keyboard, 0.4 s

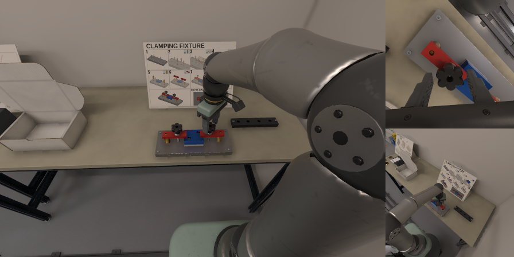R 65 434 403, -1 100 0, -63 0 -78, 52. Camera 547, 0 75 66, 100 0 0

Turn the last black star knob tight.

> r64 z8
